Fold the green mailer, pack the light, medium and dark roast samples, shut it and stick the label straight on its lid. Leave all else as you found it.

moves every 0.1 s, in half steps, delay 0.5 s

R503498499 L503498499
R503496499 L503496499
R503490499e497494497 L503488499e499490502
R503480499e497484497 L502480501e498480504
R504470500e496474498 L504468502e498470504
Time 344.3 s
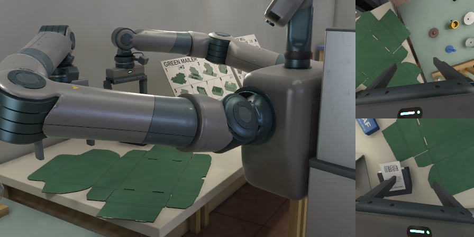C516 R455596602500600500428500431128e536540626 L430588498500600500428500431128e438538416

R504460502e496466498 L504460502e498462504
R502452501e497456497 L504450500e499454502
R502442501e495450496 L503442499e499448502
R503434499e496444494 L503434499e498442504
R503434499e495444496 L503436499e498440504
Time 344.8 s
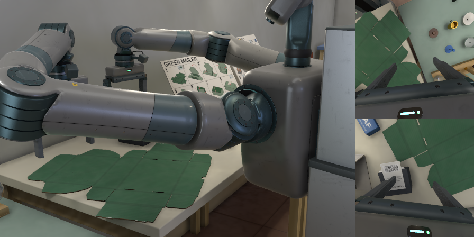C516 R455595602500600500428500431128e536539626 L429586498500600500428500431128e438537416

R503438499e495444496 L503438499e498440504
R504440500e497446497 L502440501e499442502
R504446500e497448497 L502444501e499446502
R504450500e497452497 L504448502e499450502
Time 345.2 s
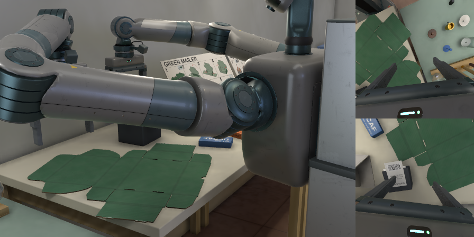C516 R455586602500600500428500431128e536532626 L430578498500600500428500431128e438529416

R503452499e495456496 L504450500e499452502
R503450499e495456498 L503452499e499452502
R503446499e495452498 L503448499e499448502
R503444499e496448498 L503444499e499446502
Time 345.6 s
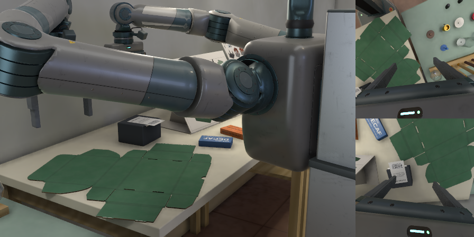C516 R455575602500600500428500431128e536521625 L429567498500600500428500431128e438519416

R504442502e497446497 L504440500e498442504
R504444502e497448497 L504442500e498444504
R504444502e495448496 L504442502e498446504
R503446499e495452496 L502446501e498448504
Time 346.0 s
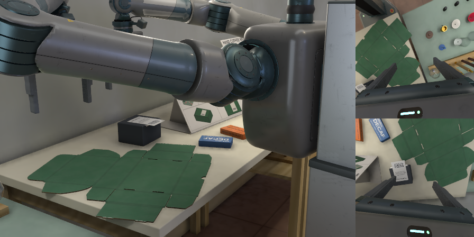C516 R455567602500600500428500431128e536513625 L430559498500600500428500431128e438511416

R503448499e495452496 L503448499e499448502
R503446499e495452496 L503446499e499448502
R504448500e497452497 L504448500e499448502
R504450500e497454497 L504450500e498450504
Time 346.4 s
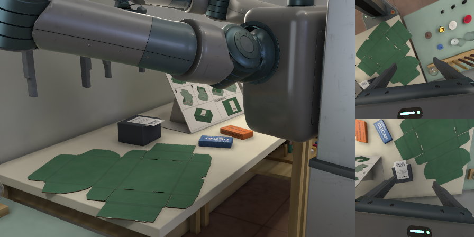C516 R455558602500600500428500431128e536503626 L430549498500600500428500431128e438501416

R504452500e496456498 L504452500e499452502
R503448499e495454496 L502448501e498450504
R503450499e495454496 L502448501e498450504
R503450499e495454496 L503450499e498450504
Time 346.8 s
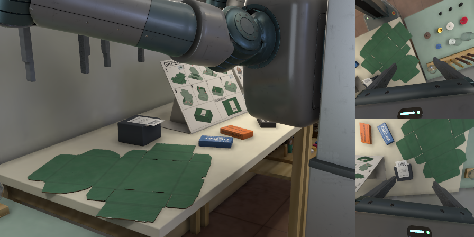C516 R455550602500600500428500431128e536495625 L429541498500600500428500431128e438492416

R504450500e495454496 L504450500e499450502
R504450500e495456496 L504452500e499452502
R504452500e495456496 L504452500e498454504
R504452500e495456496 L503452499e498454504
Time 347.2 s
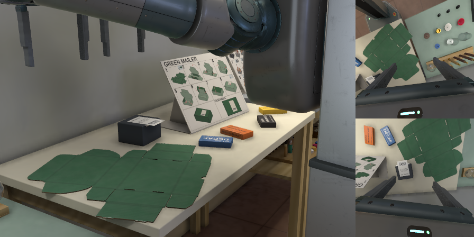C516 R455540602500600500428500431128e536486626 L429532498500600500428500431128e438484416

R503452499e495456496 L503452499e498454504
R503454499e495458498 L503452499e499452502
R503460499e496458498 L504458500e497452501
R504468500e496466498 L504466500e497460501
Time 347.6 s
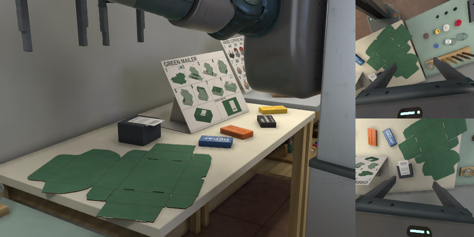C516 R455532602500600500428500431128e536478626 L430524498500600500428500431128e438476416

R504478502 L504478500e499472502
Le498488504
hold
hold
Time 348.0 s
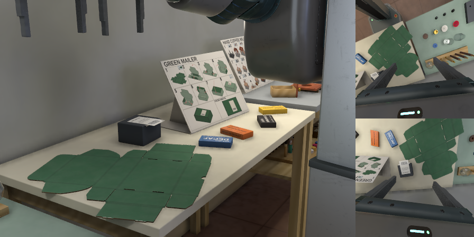C516 R455524602500600500428500431128e536470626 L429516498500600500428500431128e438468416

hold
hold
B497503500
B488509501
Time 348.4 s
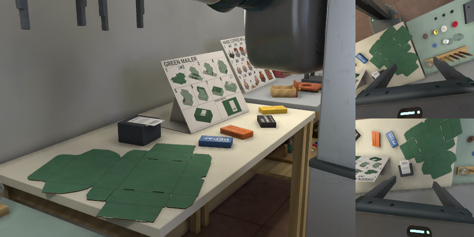C516 R455521602500600500428500431128e536465626 L430513498500600500428500431128e438463415

L503496497 B476518501
B465526501
B458532502
B454534503
B453535503
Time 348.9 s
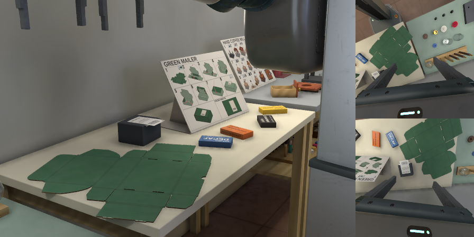C516 R455521602500600500428500431128e536465625 L429513498500600500428500431128e438463415

B457533502
B463528501
B472520501
B483512501
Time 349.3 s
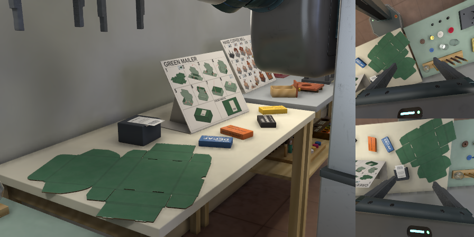C516 R456521588500600500428500431128e538465608 L431513484500600499428500431128e440463397

hold
hold
hold
hold
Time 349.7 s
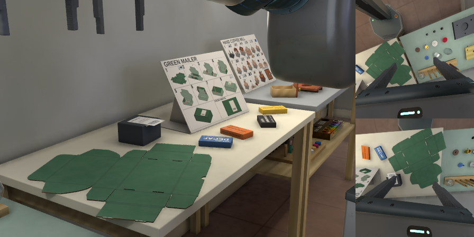C516 R459521559500600500429500430128e540465584 L435513454500600500429501430128e443462373

hold
hold
hold
hold
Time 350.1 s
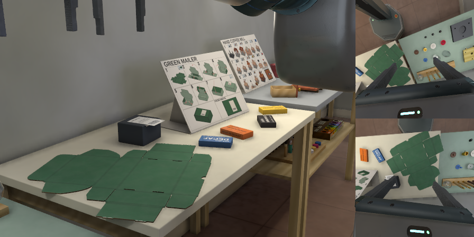C516 R460521554500600500429500430128e541465579 L436513450500600500429500430128e444462368

hold
R509526500497496503460 L518516515500506500460e492504512
R516554494494490504460 L534536526500510500460e485510519
R524588491489484506460 L555560543500516500460e480498535
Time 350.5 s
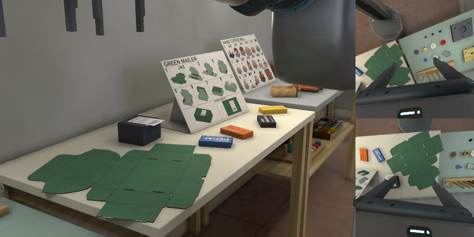C516 R459521554500600500429500430128e540465579 L435513449500600500429500430128e445463367

R528612491486480507460 L567574556500520500460
R531626490485478509460 L574584564500524500460
R533632491484478510460 L578588566501526498460e464498569
R533632491482478510466 L578588566503526499469
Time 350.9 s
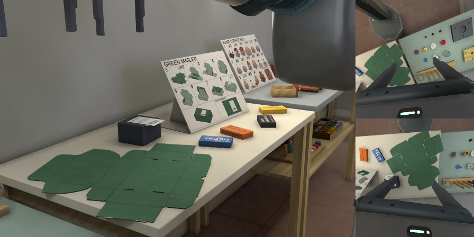C516 R459522554500600499429500430111e541466579 L436513451500600500428500430110e444463368

R532632488482476510500e539600531 L579590564503526499500
R532630488483476508500e538594524 L579590564503526499500
R534632489485476509500 L578590566503526499500
R535632490485478509500 L580588567503524499500
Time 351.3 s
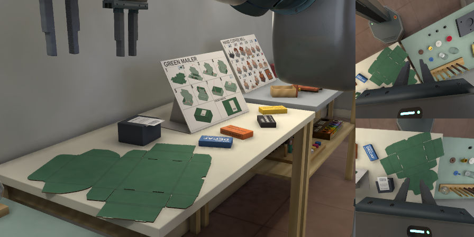C516 R463540553497600493437492423034e546478587 L446525459500600499421500439031e440461375

R534632489484478510500 L579588568501524498500e469508642
R534630489482478510500 L580590567501526498500e476516651
R534630489482476510500 L578590566501526498500
R533630491485476509500 L578590566503526499500
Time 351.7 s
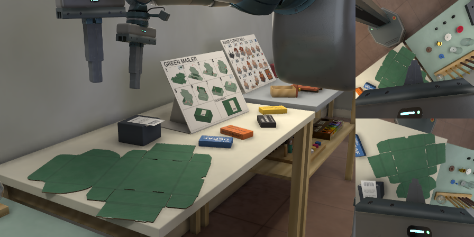C516 R468563551493598482449481416000e553495593 L458541470500600499413500452000e434460390

R533628491485478509500 L577590568503526499500
R528612491487482509500e523576482 L578590566503526499500
R526592492490484508500 L578590566503524499500
R517556497 L578590566502524501500e527570644
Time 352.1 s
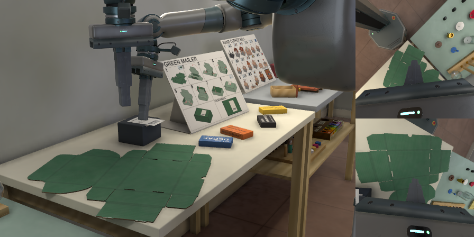C516 R473583549491596473460472413000e560512595 L470555480500600499407500463000e429461414

L578590566502524501500
L578590566501526498500
R503498499500500500500 L578588566501526498500
L576588565503526499500
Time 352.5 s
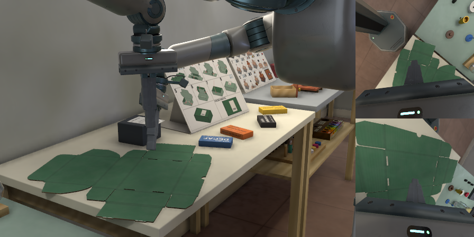C516 R479608547491592461476460411000e566528593 L484573493501600499402501480000e428469441

L576588565503526499500e560578601
L576588565503524499500e565574595
L574586564502524501500
L566576554502520501500
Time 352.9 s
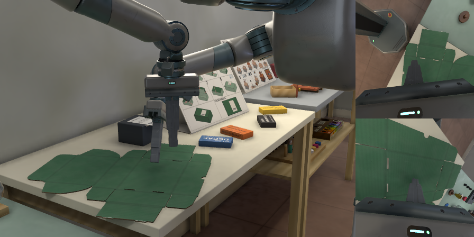C516 R480616547491591459481458411000e567532592 L495587503501600499400501493000e433482465

L553562544502518501500
L534538526
hold
hold
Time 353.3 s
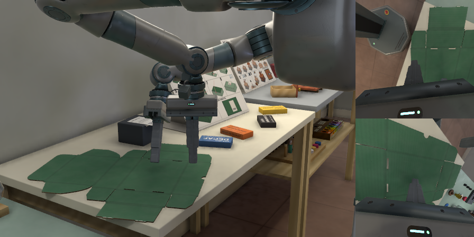C516 R480616547491591459481458411000e567532592 L510604516501600499401502510000e443495483

hold
hold
hold
hold
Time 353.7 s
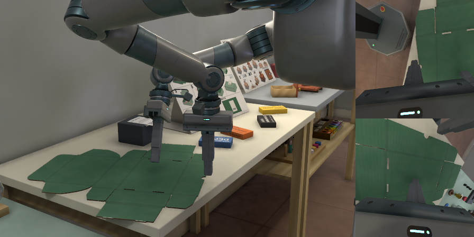C516 R481615547491591459481458412000e567532592 L519616524501600499402501521000e453505494

R502498496
L501496498
R502496496
hold
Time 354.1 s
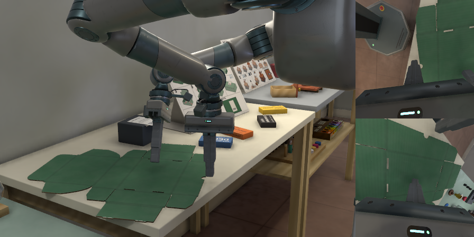C516 R481615547491591459481458412000e567532592 L520617525501600500402501521000e454506495

hold
R501498498
hold
R502502496 L500502496
R501516492 L497516492501502498500
R500530489 L497532488
R500538489 L496536489
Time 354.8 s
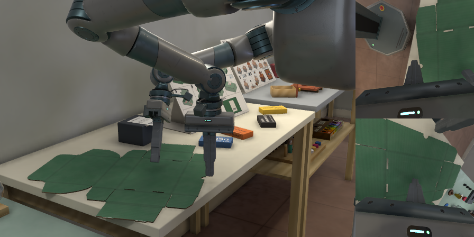C516 R481615547491591459481458412000e567532592 L520616525501600500402501521000e453506495

R501536494 L497530492
R503534497500500500500 L497518497
R508536497 L496506500500500500500
R510538498 L491504500
R512540497 L486504502
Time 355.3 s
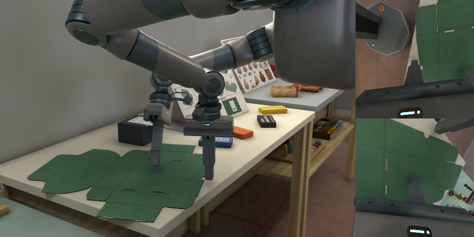C516 R481619546491591459480458412000e567533591 L520620524502600500402502522000e453507493

L480504504
L476504505
L479502504e495490498
L484500502
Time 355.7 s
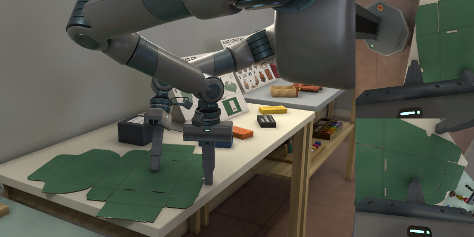C516 R480621546490590458481457412000e567536589 L519622523502600500403502522000e453510493

L486494502
L486486502
L484476502500500504500
L481466503501500507500
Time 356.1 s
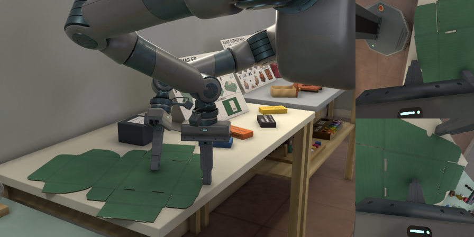C516 R480621546490590458481456412000e567536589 L518622524503600500403503522000e452510491

L476460505502500510500
L469454506
L461450509502500510500
L451450511502498510500
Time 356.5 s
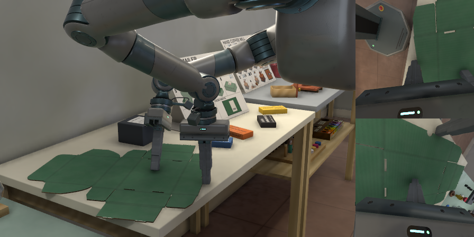C516 R480621546490590457481456412000e567536589 L518621524504600499403504522000e452509491

R511536496 L440456512503498512500
R508532497 L430466514502498514500e485452489
L423480516e483458484
L418492516
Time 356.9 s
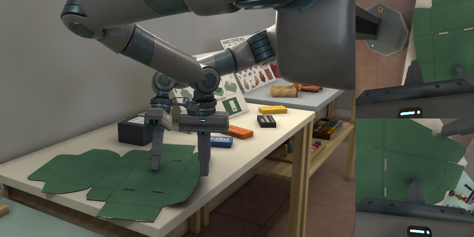C516 R480621546490590457481456412000e567536589 L516615524501600500403501523000e451504492

L422506517
L427514515
L434526514
L442532511
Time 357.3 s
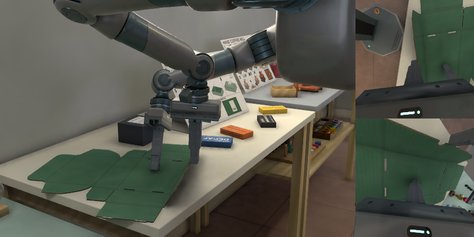C516 R480621546490590458481456412000e567536589 L508607526496600501403496522000e448496490

L457534507
L470530504e493530486
L481522503e492534483
L488512501e492530483
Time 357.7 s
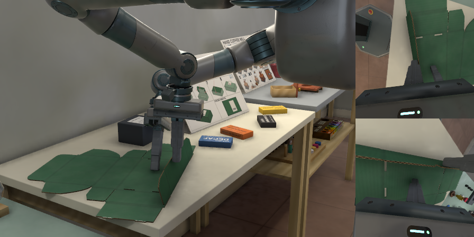C516 R480621546490590458481457412000e567536589 L497607528495600501403494522000e444492485

L491486500
L494458495500496500500
L501438474502476501500
L508432449502452501500
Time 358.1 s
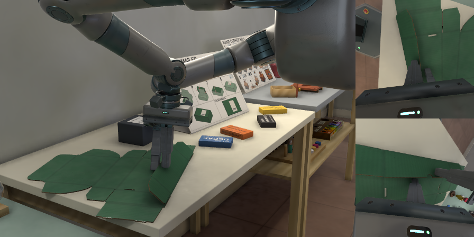C516 R480621546490590458481457412000e567536589 L489612530494600501403494522000e443495482

L525456421503430499500
L531480407501416498500e472520446
L534494401502408496500e473532442
L533498403502410496500
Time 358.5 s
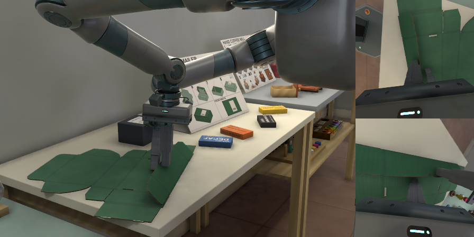C516 R480621546490590458481457412000e567536589 L489611530495600501402495522000e441497480

L528500414502420496500
L523500429500434496500
L515500456499456497500
hold
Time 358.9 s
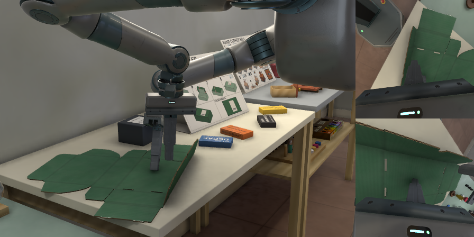C516 R480621546490590458481457412000e567536589 L492602519495600501401495486000e436495472

R510532498
hold
hold
hold
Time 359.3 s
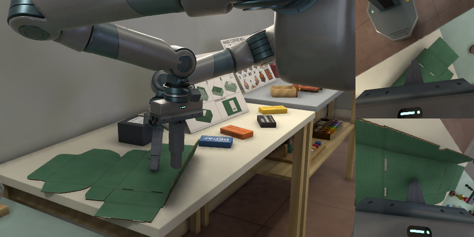C516 R480621546490590458481457412000e567536589 L497602502497600500421498438000e433502462

hold
hold
L499502502
hold
hold
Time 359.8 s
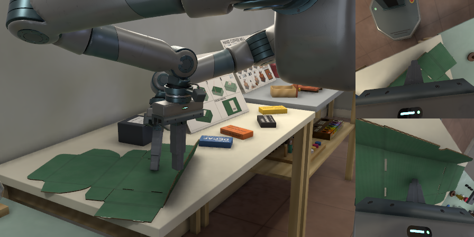C516 R480621546490590458481457412000e567536589 L498602501497600499425497434000e433504460

hold
L505500480501482498540
L510500458503464499540
L516500435503442499537e487534446
L517502422503428497500e489542432
L518514420502426496500e493552427
L514530430503432499500e500562432
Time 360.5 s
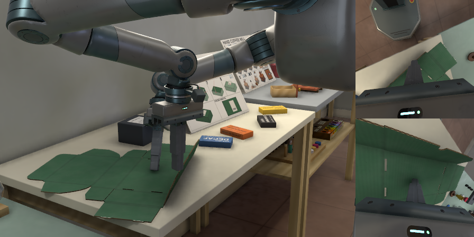C516 R480621546490590458481457412000e567536589 L498602501497600499425497434000e433504460

L503556460502454505500e507566459
L484574491503474512500e515562487
L450568519506490527500e515544511
L418546536511498540500e513526524
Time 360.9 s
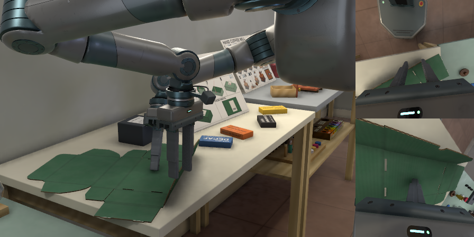C516 R480621546490590458481457412000e567536589 L500602492498600500447499415046e431509453

L396526552512500547500e511510534
L395514567511500544500e510500542
L427510590506500525500e510490551
L466512605500500500500e510482555
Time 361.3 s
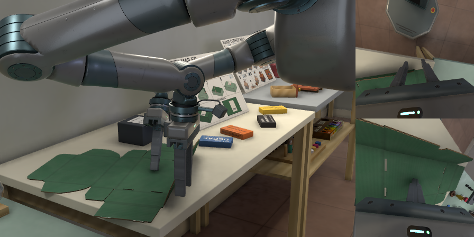C516 R480621546490590458481457412000e567536589 L501610483496600501476500403046e432520444

L510512610495500478500
L538508601490500463500
L557508574490500458500
L553504548493500462500
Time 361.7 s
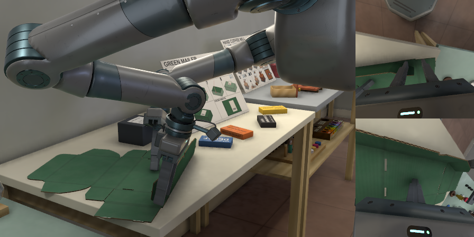C516 R480621546490590458481457412000e567536589 L488616489476597506477500403046e434523449

L514500526495500472500e493488492
L467496516496500479500
L420492512497500481500
L394492507496500480500
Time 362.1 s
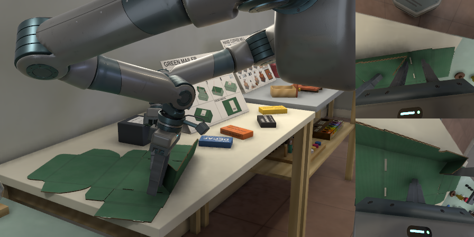C516 R480621546490590458481457412000e567536589 L483619508479598505477500403046e436520458

L384492485495500476500
L385492459493500471500
L394492433494500469500e475476399
L403492414492500468500
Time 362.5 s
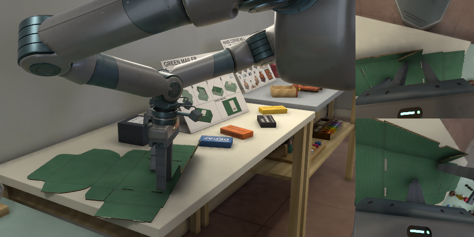C516 R480621546490590458481457412000e567536589 L487619515498600500477500403046e435519458

L411494405492500468500
L416494405492500468500
L426494416493500471500
L439494431495502476500
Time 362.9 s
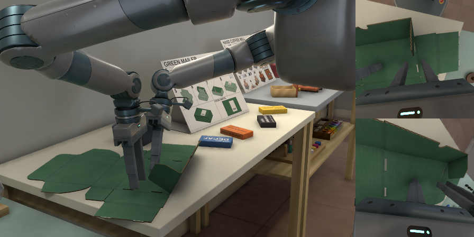C516 R480621546490590458481457412000e567536589 L469618513512599497477500403046e430513445

L462496457496502485500
hold
hold
hold
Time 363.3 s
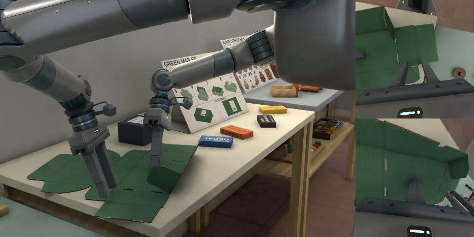C516 R480621546490590458481457412000e567536589 L452616498530595493477500403046e428511428

L502500501500500500500
hold
hold
L501514503
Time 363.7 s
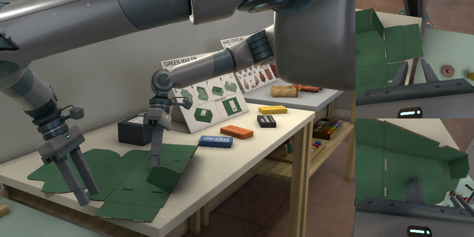C516 R480621546490590458481457412000e567536589 L444616489541591491477501403046e428512422

L503528503498498499500e503512519
L505534504
L503530503
L503520508
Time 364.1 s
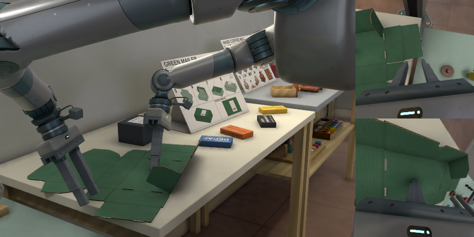C516 R480621546490590458481457412000e567536589 L444616489541591491477501403046e428512422

L503510512
L505506518
L505506522
L505500524
